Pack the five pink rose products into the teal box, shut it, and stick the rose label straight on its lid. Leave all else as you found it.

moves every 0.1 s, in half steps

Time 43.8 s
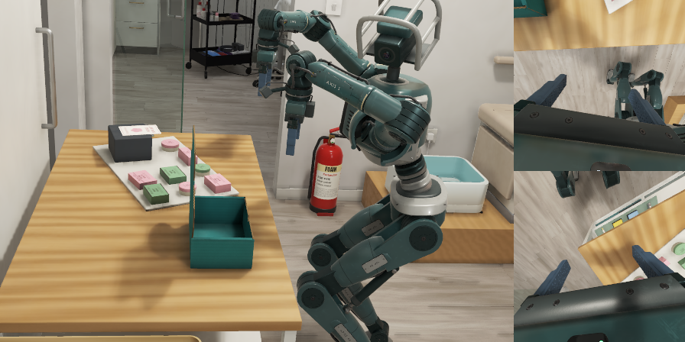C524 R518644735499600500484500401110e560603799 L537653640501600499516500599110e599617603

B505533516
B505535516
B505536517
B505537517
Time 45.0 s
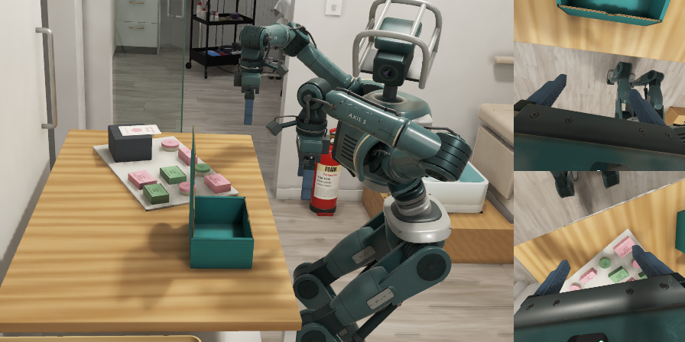C524 R507644669500600500500500400110e537603739 L541653578501600500500500600110e607617553

B506540519
B506540519
B505540519
B505539519
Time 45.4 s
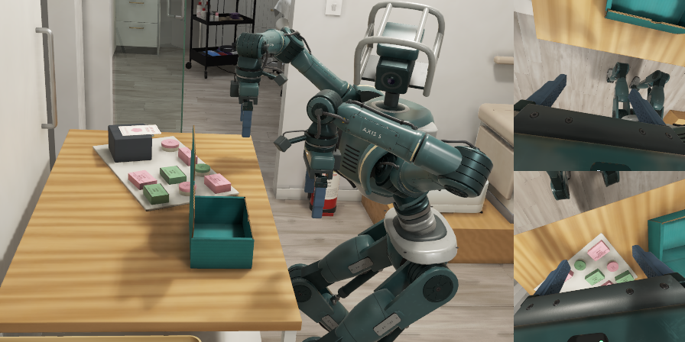C524 R505644645500600500506500400110e531603718 L544653557501600500494500600110e612617535

B505538518
B506537517
B505537517
B505536517
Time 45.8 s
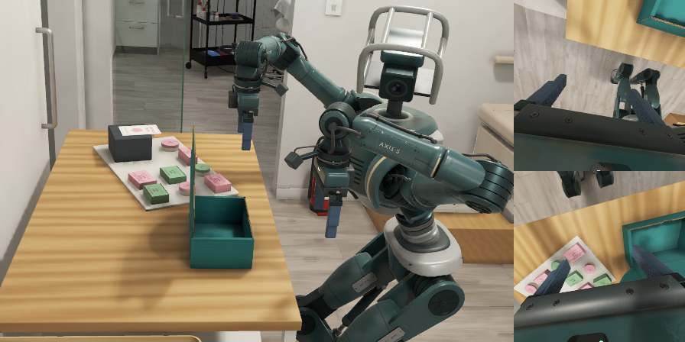C524 R505644624500600500511500401110e527603697 L549653537501600500489500599110e618617519

B505534516
B505532516
B504531515
B504530514
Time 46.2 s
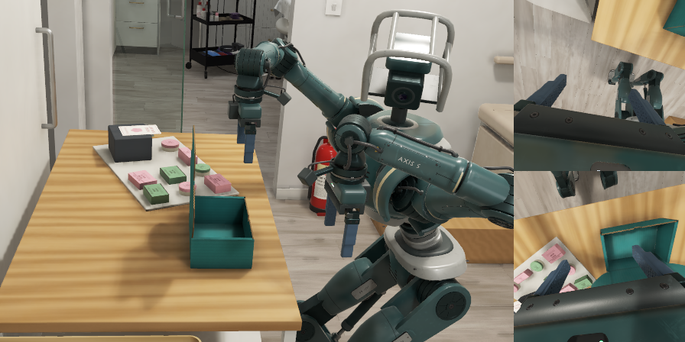C524 R506644605500600500516500401110e525603679 L554653521501600500484500599110e623617506

B504528513
B504526512
B504524511
B503522511
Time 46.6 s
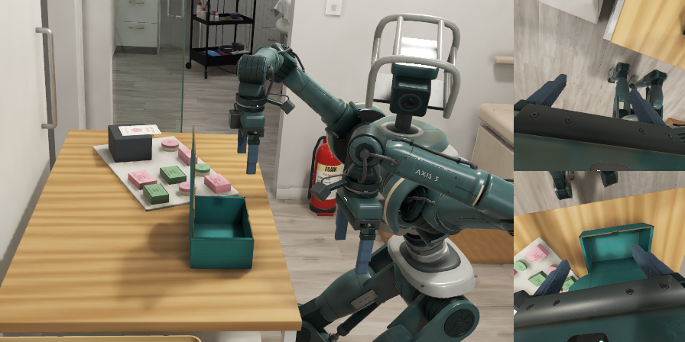C524 R507644590500600500520500402110e523603664 L558653508501600500481500598110e628617495

B503520510
B503518508
B502516507
B502513507
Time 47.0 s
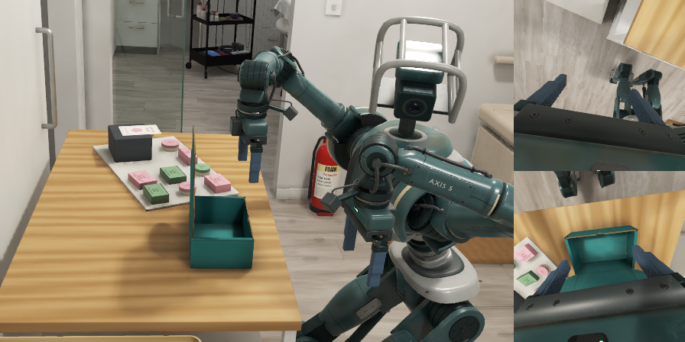C524 R508644580500600500522500402110e523603654 L561653499501600500478500598110e632617487

B502511506
B502509504
B501507503
B500504502
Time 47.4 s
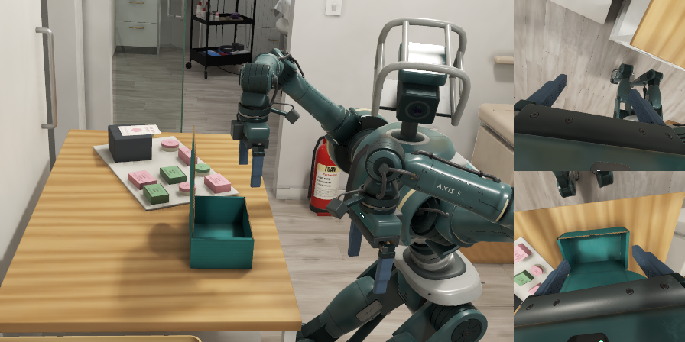C524 R509644575500600500523500403110e522603648 L563653495501600500477500597110e634617483

hold
hold
hold
hold
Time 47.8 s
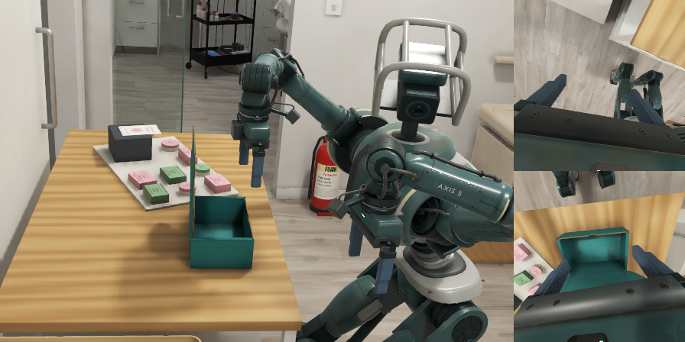C524 R509644575500600500523500403110e522603648 L563653495501600500477500597110e634617483

R494498515500510500477
R488494532498524501500
R478488556497542504500
R471486576497556504500
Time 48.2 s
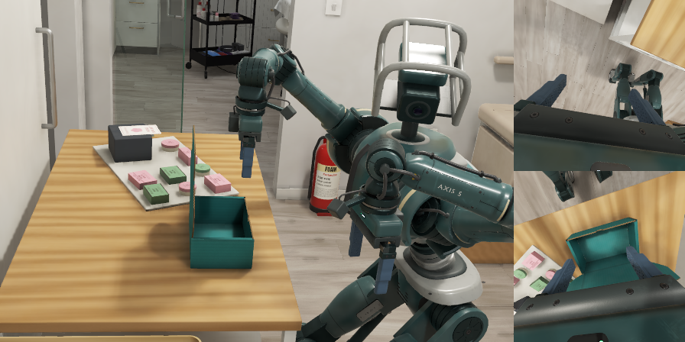C524 R506642584498600499500499400088e522602655 L563653494501600500477500597110e634617483

R463486590497568502500e512486583
R455486596495574503500e516488585
R448490596495576503500e515494581
R439498592494576501500e514502570
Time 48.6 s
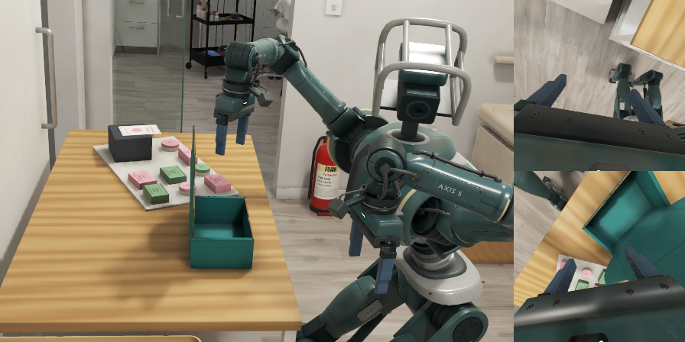C524 R496640604495600496448494415087e525600673 L563653495501600500477500597110e634617483

R427508587494576501500
R418518583494578501500
R412528577494578501500
R409536571491576500500
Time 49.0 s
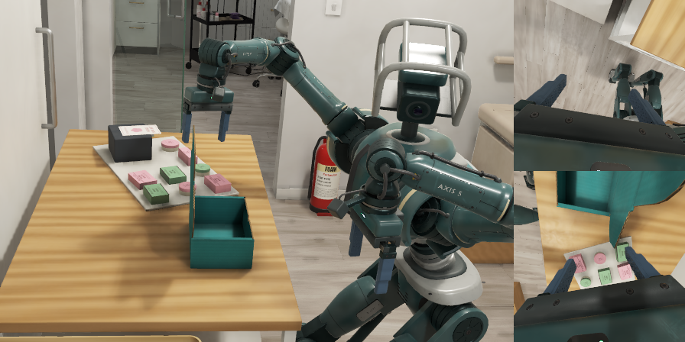C524 R478644621492599494410490458087e526603684 L563653495501600500477500597110e634617483

R407542568491576500500e491522521
R410548564491576500500e489520513
R416552559489576501500e486522508
R420554554488574500500
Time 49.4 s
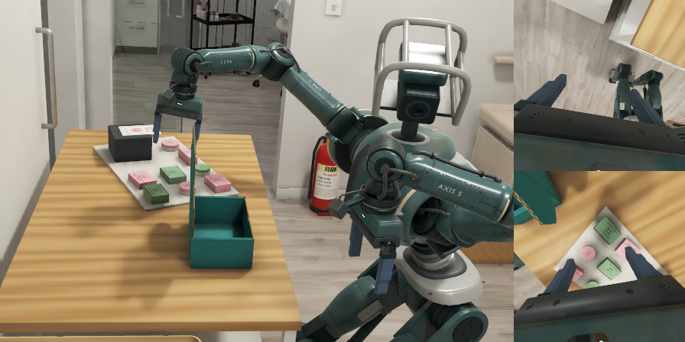C524 R459655635488599492402490515087e523608687 L563653495501600500477500597110e634617483

R423554548488574500500
R427556546488576500500e473542501
R432558543487576498500
R437562540487572498500
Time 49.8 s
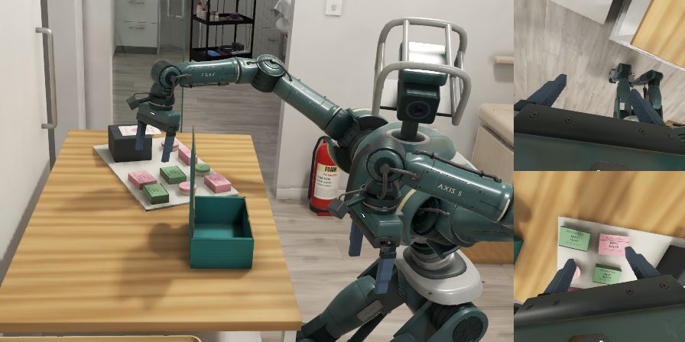C524 R445666644485598490421494561087e518617687 L563653495501600500477500597110e634616483

R452558529490558499500
R466552521491542500500
R479544512494526501500e491532508
R490534506498512501500e492526507
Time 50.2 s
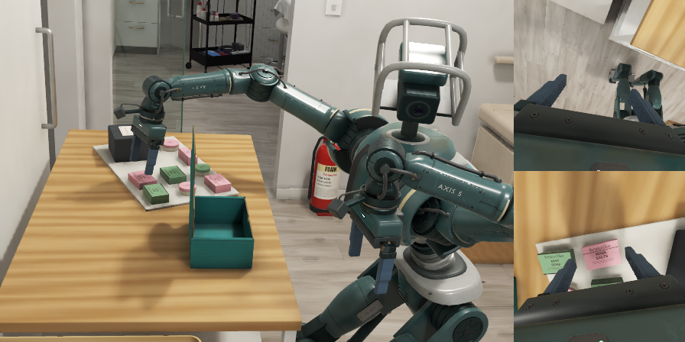C524 R437678649483598489446500584087e515624686 L563653495501600500477500597110e634617483

R497518502500504500500
hold
R502500499
hold
hold
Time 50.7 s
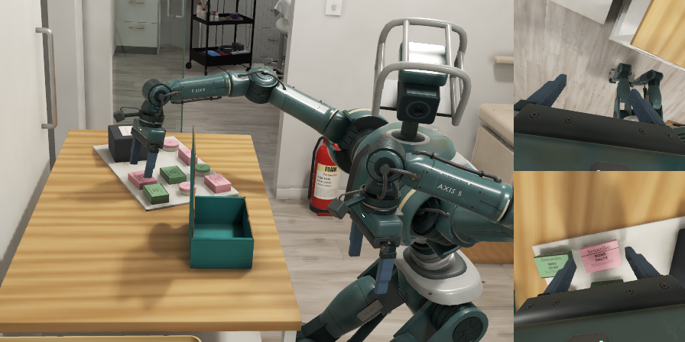C524 R436679649482598489447500585087e514625687 L563653495501600500477500597110e634617483

R505504504500496500500
R509512509500494500500
R509528509500494500500
R505540504500496500497
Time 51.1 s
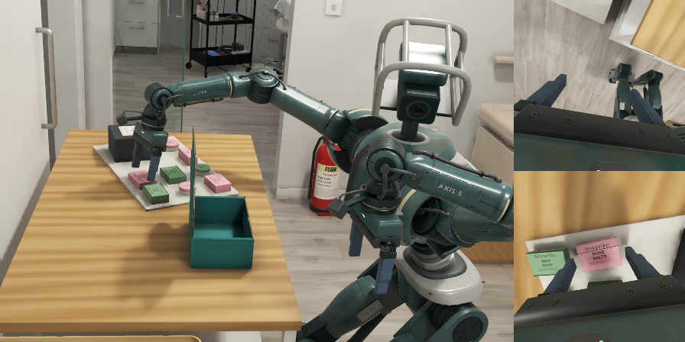C524 R438684651483598488444500583087e515626689 L563653495501600500477500597110e634617483

R501538502
R500524500500500500497
R500512500
R500504500500500500497
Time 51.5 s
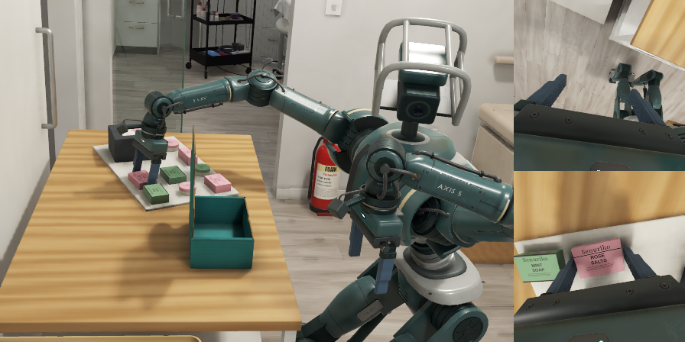C524 R438688651483598488444500583078e515628690 L563653495501600500477500597110e634617483

hold
R502500499500500500497
hold
R500500500500500500497
hold
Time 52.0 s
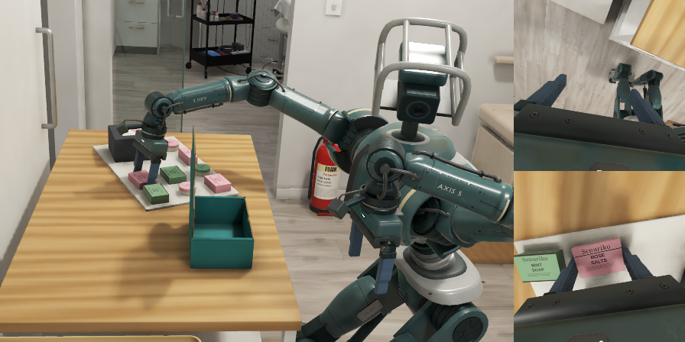C524 R438688651483598488444500583074e515628690 L563653495501600500477500597110e634617483

hold
R500482500
R502464499
R514446492500504500500
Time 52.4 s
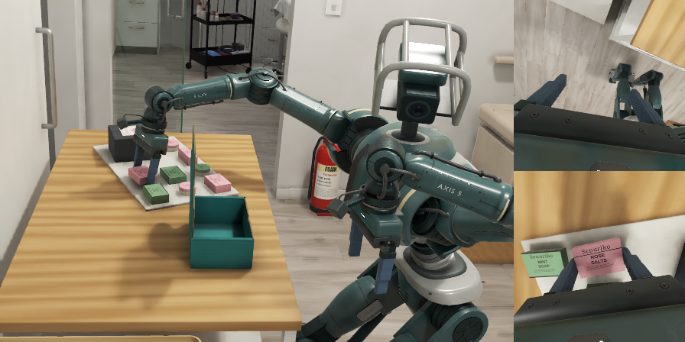C524 R438685651483598488444500583074e515627690 L563653495501600500477500597110e634617483

R534440483500508500500
R566444470498508501500
R594458459
R607468454502490499500e539466538
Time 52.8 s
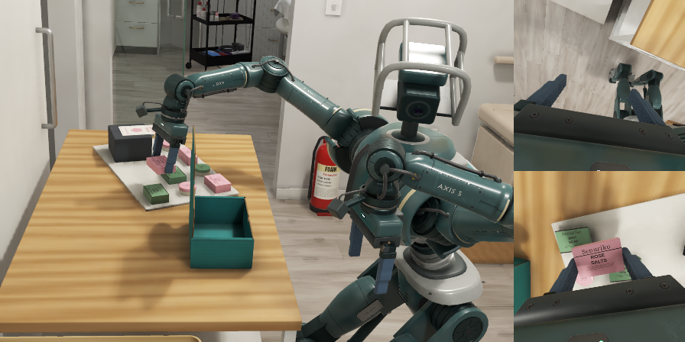C524 R454673643482598489447500585074e521620696 L563653495501600500477500597110e634617483

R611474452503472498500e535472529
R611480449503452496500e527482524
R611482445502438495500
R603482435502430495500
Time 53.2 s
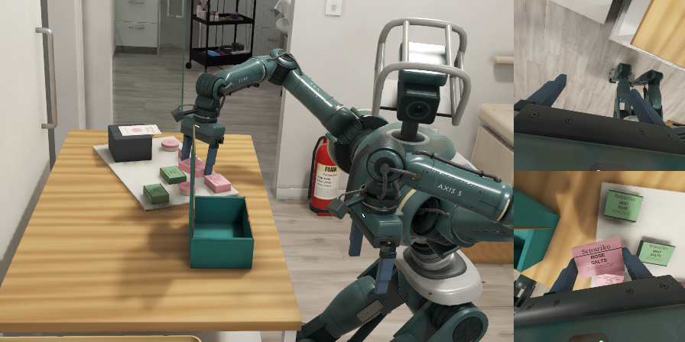C524 R478668632488598485420499560074e527615701 L563653495501600500477500597110e634617483

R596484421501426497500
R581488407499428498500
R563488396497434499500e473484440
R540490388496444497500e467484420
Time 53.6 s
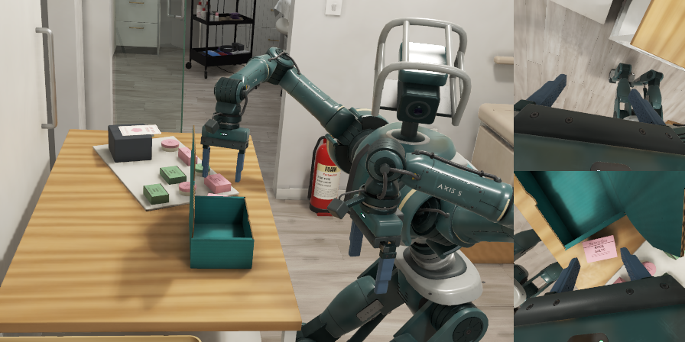C524 R494665611497598482401500513072e524613693 L563653495501600500477500597110e634617483

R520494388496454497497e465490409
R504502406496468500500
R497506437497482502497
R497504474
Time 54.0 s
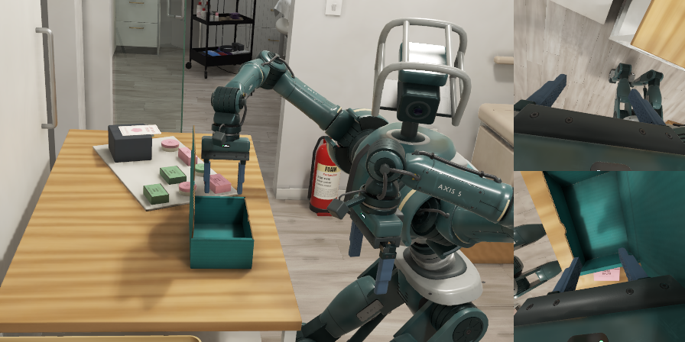C524 R495666594501598480400500492066e518612677 L563653494501600500477500597110e634617483

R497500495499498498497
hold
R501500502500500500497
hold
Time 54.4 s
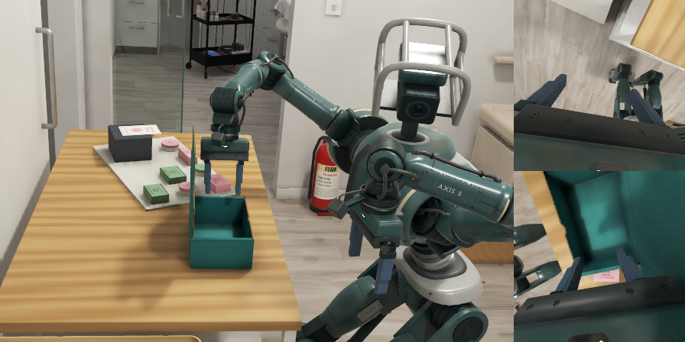C524 R495666594502598480400500492060e517612676 L563653495501600500477500597110e634617483

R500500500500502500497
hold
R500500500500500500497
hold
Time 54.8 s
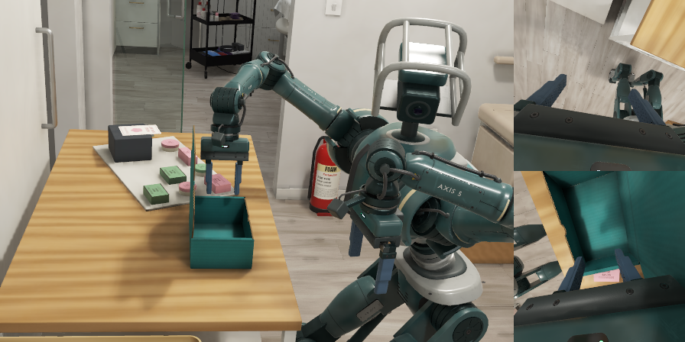C524 R495666594502598480400500492054e517612676 L563653495501600500477500597110e634617483

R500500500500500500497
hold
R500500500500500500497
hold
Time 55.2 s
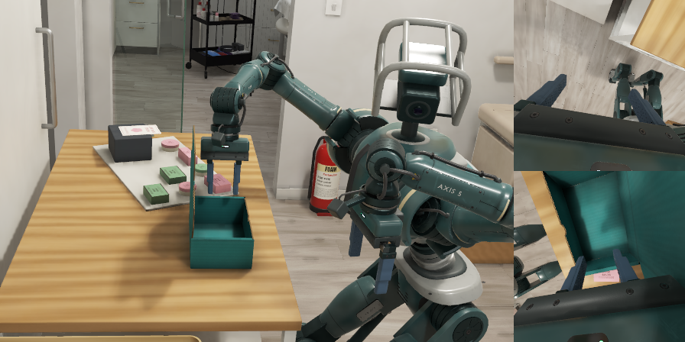C524 R494666594502598480400500492048e517612676 L563653495501600500477500597110e634617483

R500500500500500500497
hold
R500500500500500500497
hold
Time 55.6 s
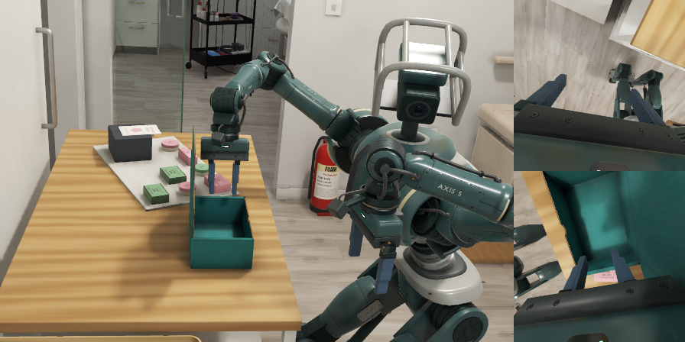C524 R494666594502598480400500492042e517612677 L563653495501600500477500597110e634617483

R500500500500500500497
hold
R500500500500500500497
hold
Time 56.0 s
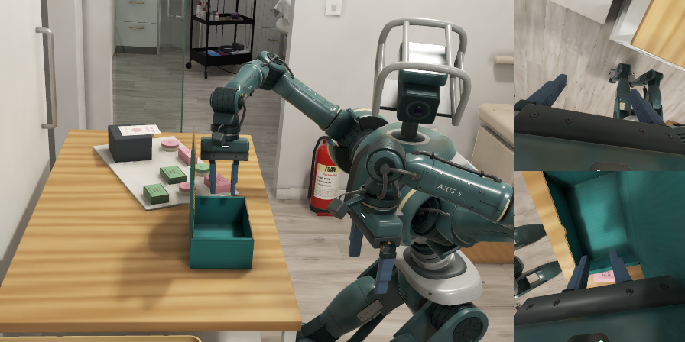C524 R494666594502598480400500492036e517612677 L563653495501600500477500597110e634617483

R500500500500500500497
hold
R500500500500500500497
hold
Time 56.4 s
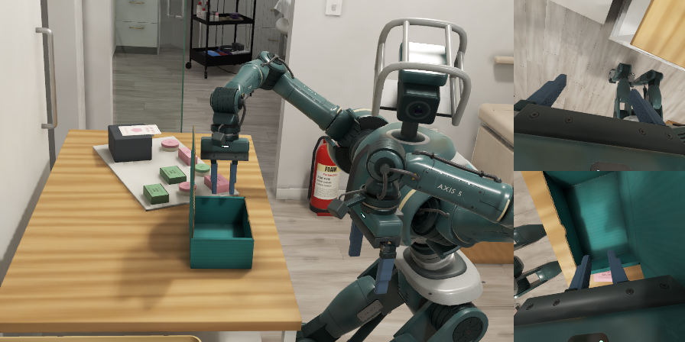C524 R494666594502598480400500492030e517612677 L563653495501600500477500597110e634617483

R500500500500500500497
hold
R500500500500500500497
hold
